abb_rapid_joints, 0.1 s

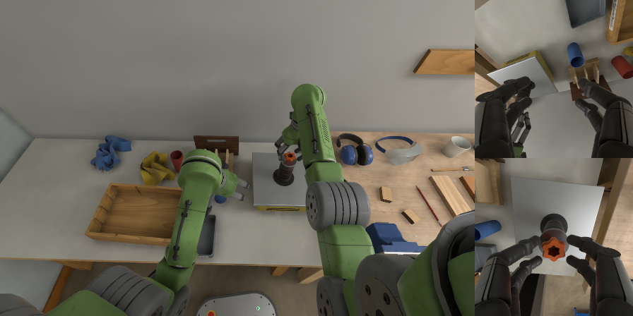R joints 8 3 81 16 43 -124 127, 567 -265 153, 0 0 -100, -3 -100 0, 39, tips 18 -27 147, 18 28 146, -18 28 146, -18 -27 147. L joints -32 23 -28 145 64 -152 -26, 442 -25 200, 37 -23 -90, 53 85 0, 72, tips 18 44 147, 18 -44 147, -18 -44 147, -18 44 147. Torso joints 848. Base. Camera 107 -11 791, 59 -7 -80, -13 -99 0
T_ROB_R: MoveAbsJ [8.0,3.4,80.7,15.6,43.2,-123.6,126.8], vmax, fine, tool0;
T_ROB_R: g_MoveTo 38.8;
T_ROB_R: Set_thumb [18.4,-27.2,146.5];
T_ROB_R: Set_index [18.4,27.6,146.3];
T_ROB_R: Set_middle [-18.4,27.8,146.3];
T_ROB_R: Set_ring [-18.4,-27.5,146.6];
T_ROB_L: MoveAbsJ [-31.7,23.4,-27.6,144.6,63.6,-152.1,-26.4], vmax, fine, tool0;
T_ROB_L: g_MoveTo 71.6;
T_ROB_L: Set_thumb [18.4,43.7,146.9];
T_ROB_L: Set_index [18.4,-43.9,146.6];
T_ROB_L: Set_middle [-18.4,-43.9,146.6];
T_ROB_L: Set_ring [-18.4,43.9,146.6];
Set_torso [847.9];
Set_base [0.0,0.0,0.0];

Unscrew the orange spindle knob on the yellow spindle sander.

T_ROB_R: MoveAbsJ [8.0,3.3,80.7,15.7,43.1,-123.6,126.7], vmax, fine, tool0;
T_ROB_R: g_MoveTo 38.5;
T_ROB_R: Set_thumb [18.4,-25.8,146.5];
T_ROB_R: Set_index [18.4,26.6,146.3];
T_ROB_R: Set_middle [-18.4,26.8,146.3];
T_ROB_R: Set_ring [-18.4,-25.9,146.6];
T_ROB_L: MoveAbsJ [-31.7,23.3,-27.5,144.6,63.5,-152.0,-26.5], vmax, fine, tool0;
T_ROB_L: Set_thumb [18.4,43.5,146.9];
T_ROB_L: Set_index [18.4,-44.8,146.8];
T_ROB_L: Set_middle [-18.4,-44.8,146.8];
T_ROB_L: Set_ring [-18.4,43.8,146.7];
Set_base [0.1,0.0,0.0];
